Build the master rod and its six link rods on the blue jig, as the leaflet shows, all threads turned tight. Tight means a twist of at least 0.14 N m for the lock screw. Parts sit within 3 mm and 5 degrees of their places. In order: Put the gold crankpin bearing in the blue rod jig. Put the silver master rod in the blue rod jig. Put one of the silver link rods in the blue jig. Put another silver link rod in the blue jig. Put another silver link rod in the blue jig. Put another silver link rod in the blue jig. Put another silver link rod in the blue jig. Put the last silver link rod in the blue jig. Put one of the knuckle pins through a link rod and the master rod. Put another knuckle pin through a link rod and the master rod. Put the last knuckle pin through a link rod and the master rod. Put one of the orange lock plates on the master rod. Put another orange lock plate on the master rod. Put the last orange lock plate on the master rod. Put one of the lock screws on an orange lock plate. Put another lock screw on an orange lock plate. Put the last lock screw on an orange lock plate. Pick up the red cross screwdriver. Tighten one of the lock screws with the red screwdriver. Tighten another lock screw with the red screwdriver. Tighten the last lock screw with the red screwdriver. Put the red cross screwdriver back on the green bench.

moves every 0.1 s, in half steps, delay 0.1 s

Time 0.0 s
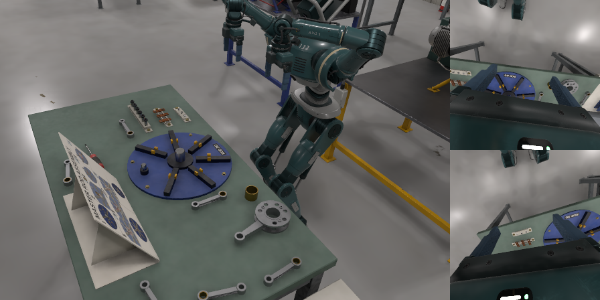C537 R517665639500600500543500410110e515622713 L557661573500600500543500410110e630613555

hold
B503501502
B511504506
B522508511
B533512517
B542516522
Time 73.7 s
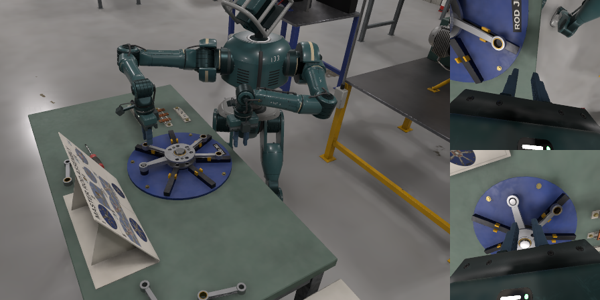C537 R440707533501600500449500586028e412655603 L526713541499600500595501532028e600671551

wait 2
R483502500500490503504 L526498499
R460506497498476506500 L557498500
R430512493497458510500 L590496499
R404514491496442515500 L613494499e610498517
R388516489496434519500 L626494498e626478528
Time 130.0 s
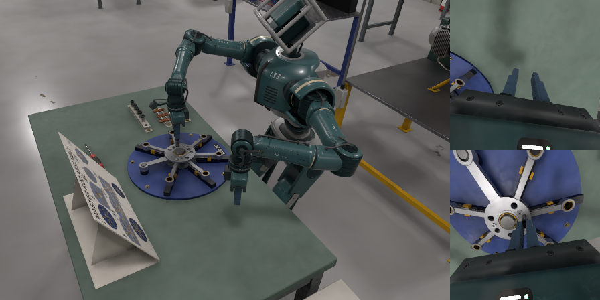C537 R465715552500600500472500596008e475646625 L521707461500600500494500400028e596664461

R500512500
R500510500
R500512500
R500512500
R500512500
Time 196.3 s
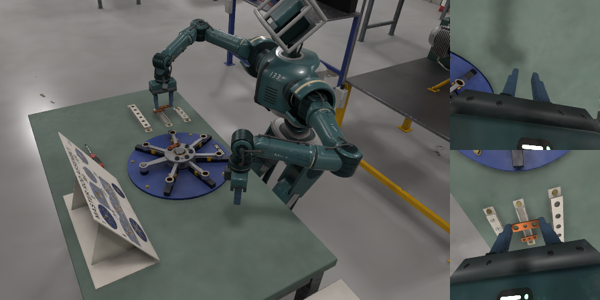C537 R444718610499600500412500453055e478652679 L521707461500600500494500400028e595664461

R540498381500508500500e472484405
R540500383498508500500e478490404
R540500383498508500500
R540500381498508500500
R540502381498506500500
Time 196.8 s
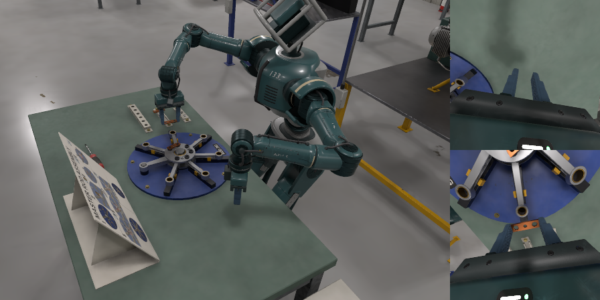C537 R456717577500600501408500460055e472648653 L521707461500600500494500400028e596664461

R540500381498506502500
R540498383500508502500
R537498386500508500500
R536500394498506500500
R532506410498506502500
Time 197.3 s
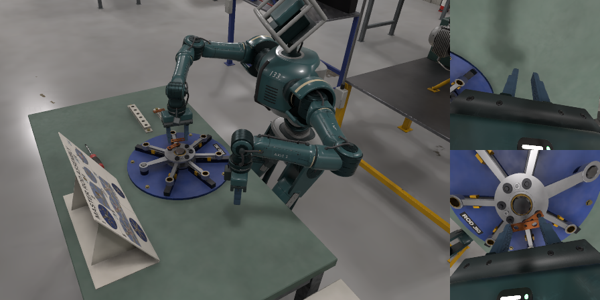C537 R467717545500600501406500467055e475650622 L521707461500600500494500400028e596664461

R523510431
R513512455
R508512477
R503510490
hold
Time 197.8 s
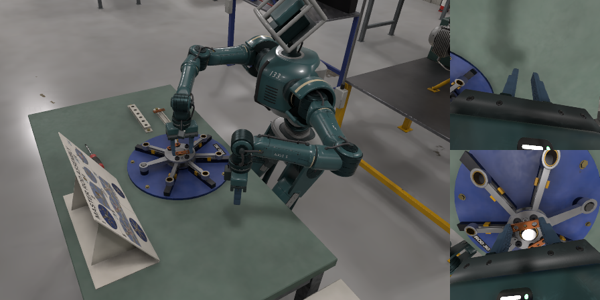C537 R472720532499600500405499469055e481654606 L521707461500600500494500400028e596664461

hold
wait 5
R498504502500502498500
R498510502
R498512500
R500512500
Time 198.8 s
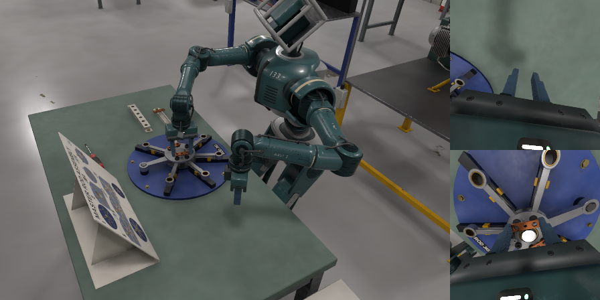C537 R472721532500600500405500470055e481655606 L521707461500600500494500400028e596664461

R502512500
R500512500
R500510500e503496496
R500506500e503494496
Re500500498
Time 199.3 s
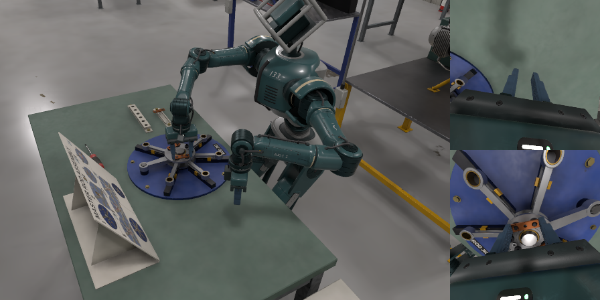C537 R472724532500600500405500470055e482656605 L521707461500600500494500400028e596664461

hold
hold
R500504500500500500511
hold
hold
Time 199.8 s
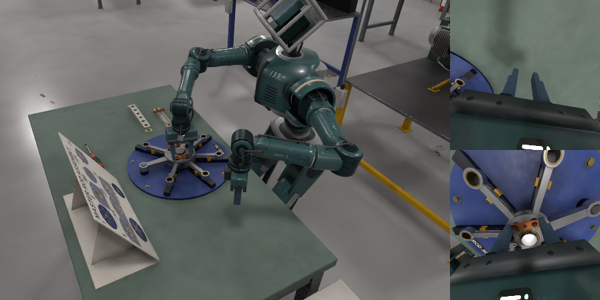C537 R472724532500600500405500470060e482656605 L521707461500600500494500400028e596664461

hold
hold
hold
R497478506
R493458517500498500500
R480460554500496500500
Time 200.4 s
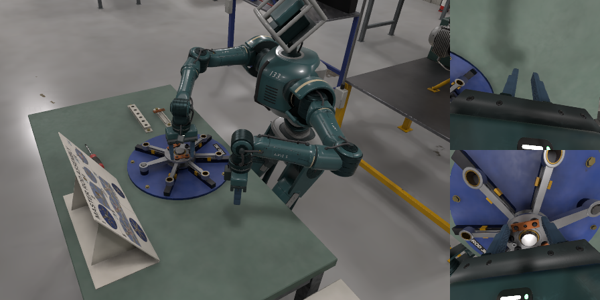C537 R472723532500600500405500470066e482655606 L521707461500600500494500400028e596664461

R468478592500494500500
R459490613500494500500
R458498617500494500500
R458500617502492498500
R458500617502492498500
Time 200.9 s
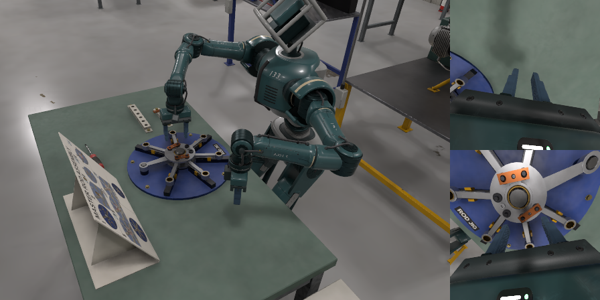C537 R463717555500600499406499465066e473650629 L521707461500600500494500400028e596664461

R458500615500494500500
R458500615500494500500e505496604
R458500615502494498500e512496597
R458500615502494498500e516500591
R458502615502492500500
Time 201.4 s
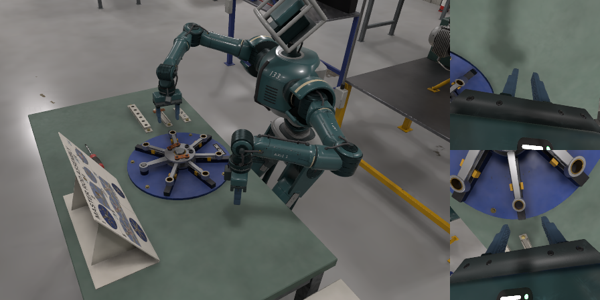C537 R451717587500600500409500459066e472649659 L521707461500600500494500400028e596664461

R458500617500492500500
R458500617500494500500
R458504615502494500500
R461516607502494500500
R466532594500494500500
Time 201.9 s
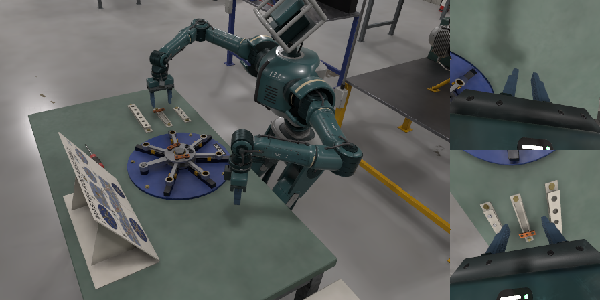C537 R439717619500600500412500453066e480652682 L521707461500600500494500400028e596664461

R476548567500494500500
R486556538e504516511
R494546515502498500500
R497528504
R500514500
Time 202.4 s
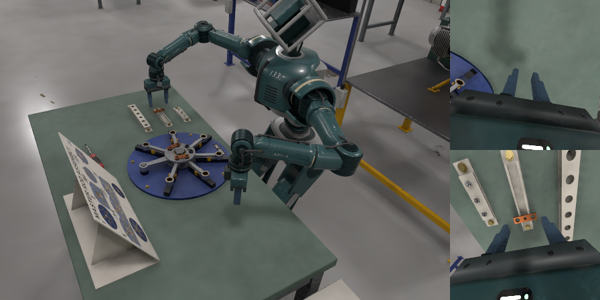C537 R433729635500600500414500449066e483657689 L521707461500600500494500400028e596663461

hold
hold
R500498498
hold
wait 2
R500516500
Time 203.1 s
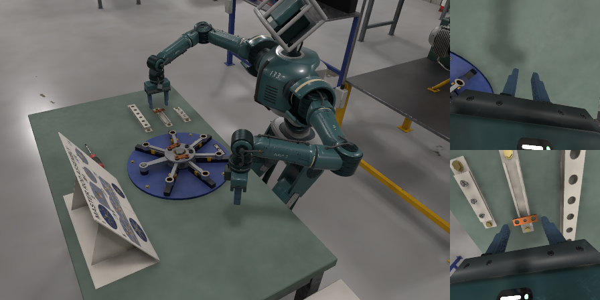C537 R434730635500600500414500449066e483658689 L521707461500600500494500400028e596663461

R500530500
R500530500
R500522500
R500512500
hold
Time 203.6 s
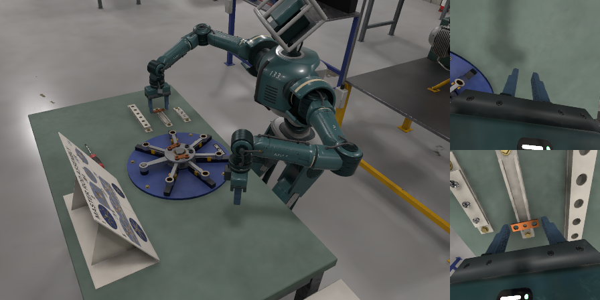C537 R434736634500600500414500449066e482660688 L521707461500600500494500400028e596663461

hold
R500500500500500500460
R500500500500500500460
R500500500500500500460
R500500500500500500490
R500500500500500500490
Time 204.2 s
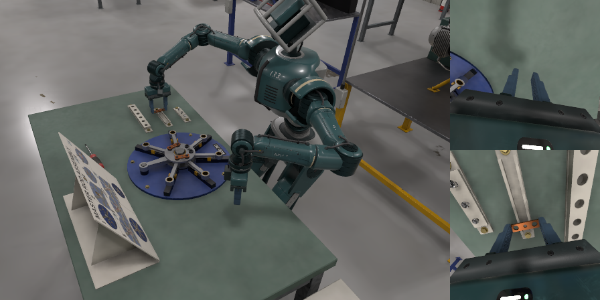C537 R434736634500600500414500449056e482660688 L521707461500600500494500400028e596663461

R500500500500500500490
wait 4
R503476496500506500500
R505448491500514500500
R512420472498530500500
R524410447498546500500e496460485
R539434419500556500500e485460465
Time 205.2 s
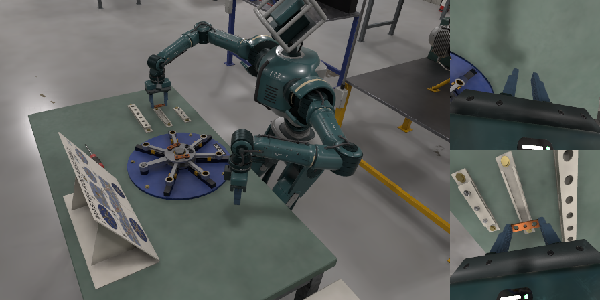C537 R434729633500600500410500456055e483657688 L521707461500600500494500400028e596663461

R550466396500558500500
R556490387500558500500
R556496385500556500500
R556500385500554500500e472482417
R556500385498554500500e477482412
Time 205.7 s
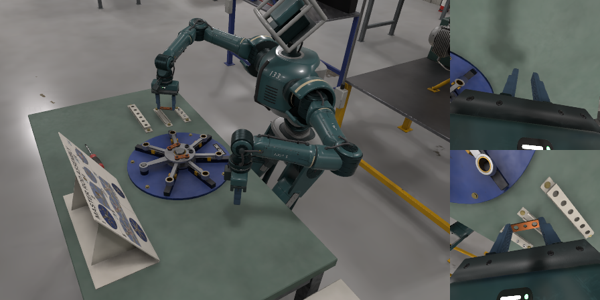C537 R448717605499600500401499511055e476649673 L521707461500600500494500400028e596664461

R554500385498554500500e482486406
R554500385498552500500e487488399
R556500383498552500500
R556500385500554500500
R553500393500552500500
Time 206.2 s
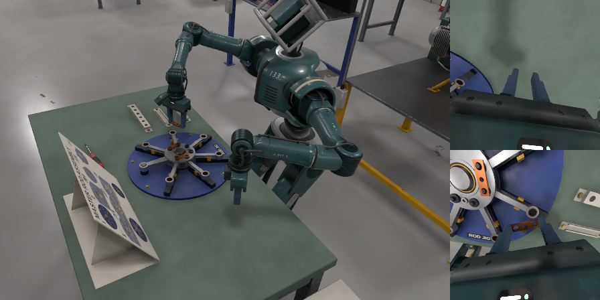C537 R464717573500600500418500557055e472645646 L521707461500600500494500400028e596664461

R547500404498546502500
R536504421498538502500
R529508440498528500500
R518512460498516500500
R510514477
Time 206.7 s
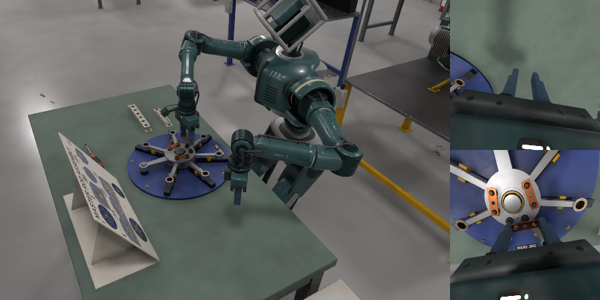C537 R476718549500600500447499585055e476646622 L521707461500600500494500400028e596664461

R503510490
hold
hold
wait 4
R500502502
R500506502
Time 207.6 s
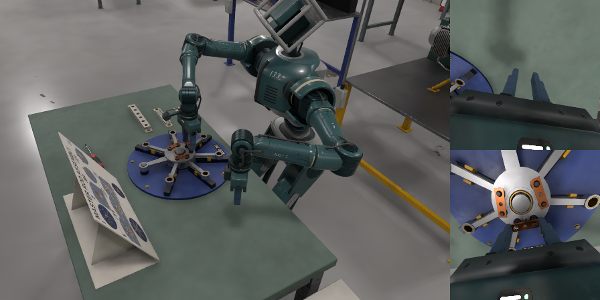C537 R477720546500600500449500586055e476647619 L521707461500600500494500400028e596664461

R500510500502500498500
R498510500
R500510500500500500500
R500512500
R500512500
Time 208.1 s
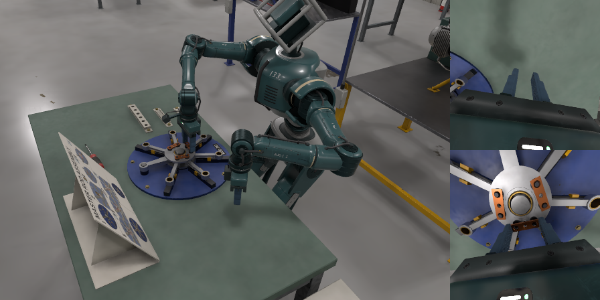C537 R477722546500600500449500586055e476649619 L521707461500600500494500400028e596664461

R500510500
R500506500
R500500500
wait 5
R500500500500500500511
hold
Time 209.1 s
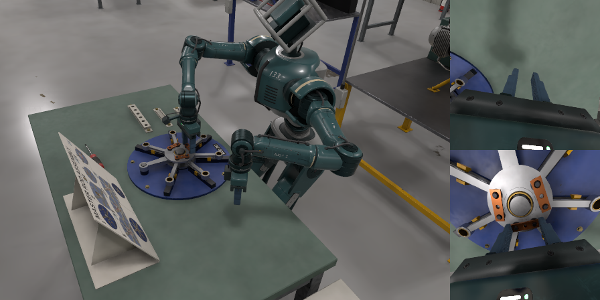C537 R477724546500600500449500586055e476650619 L521707461500600500494500400028e596664461

hold
hold
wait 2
R499478504500500500460
R498460516500500500460
R492466555500500500460
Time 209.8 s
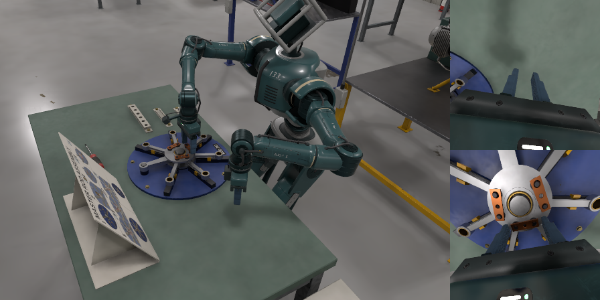C537 R477722546500600500449500586065e476649619 L521707461500600500494500400028e596664461

R485482597500500500466
R482492617
R482498621
R484500621
R484500621
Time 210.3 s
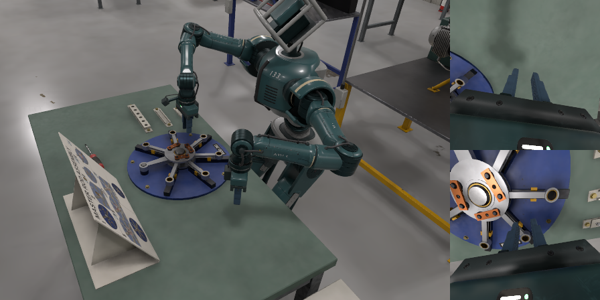C537 R473717571500600500449500586022e472644644 L521707461500600500494500400028e596664461

R482502621e519500614
R482502621e529502614
R482502621e538510611
R484504619
R486518609
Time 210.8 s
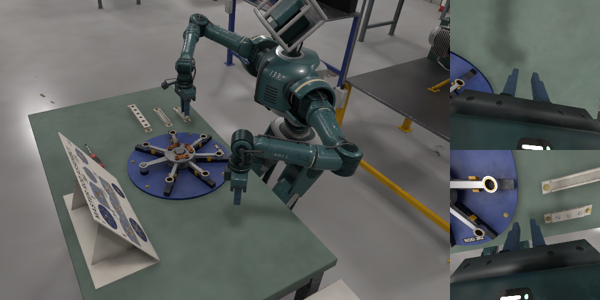C537 R468717604500600500449500586022e479645677 L521707461500600500494500400028e596664461

R486538595
R490552565
R495556534
R496546514
R497528506
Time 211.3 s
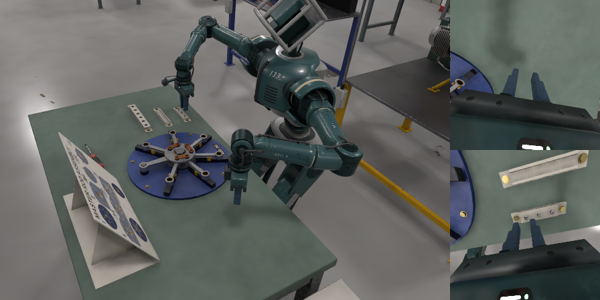C537 R465727625500600500448500586022e488653694 L521707461500600500494500400028e596664461

R500512500
hold
hold
hold
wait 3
R500512500
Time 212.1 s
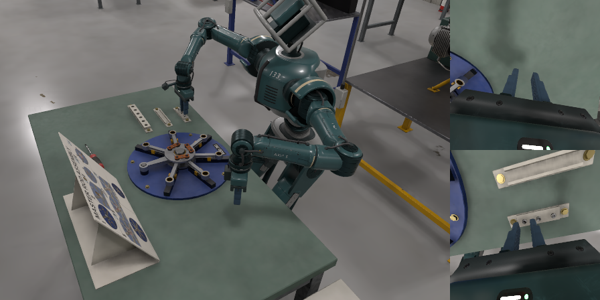C537 R465731626500600500449500586022e487655694 L521707461500600500494500400028e596664461

R500522500e495500493
R500524500
R500516498
hold
R500502500
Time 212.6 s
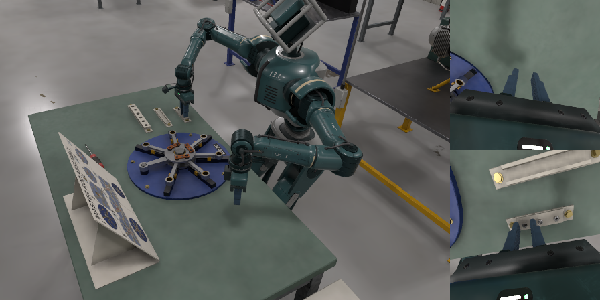C537 R465735625500600500449500586022e486655693 L521707461500600500494500400028e596664461

R500500500500502498478
hold
R500500500500500500500
hold
hold
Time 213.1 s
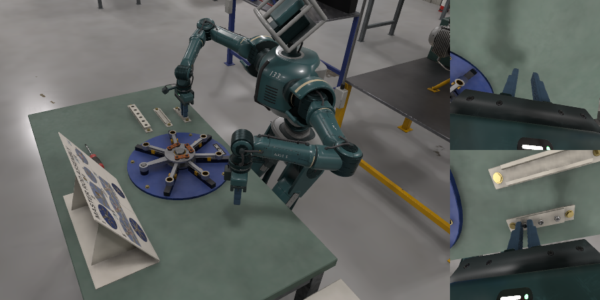C537 R465736625500600500449500586010e486655693 L521707461500600500494500400028e596664461

hold
R500478498
R499452494
R499424478
R499408455
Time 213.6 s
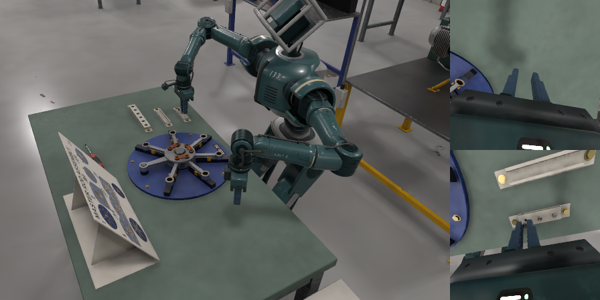C537 R465731625500600500449500586010e487654693 L521707461500600500494500400028e596664461

R495426424e469456441
R495458400e456460415
R493482384e453472396
R494496382498500500500e458486388
R494498380e466494388
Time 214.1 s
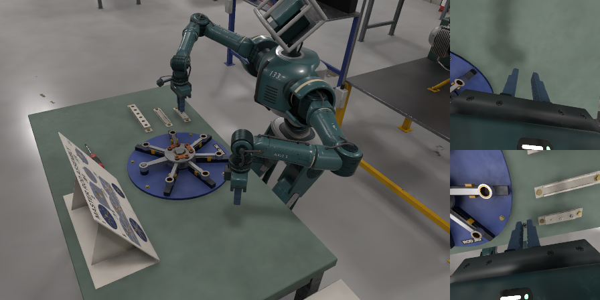C537 R464715600501600501449500586010e478644675 L521707461500600500494500400028e596664461

R495500384e476498389
R494500382498498502500
R494500382
R495500388
R495502396
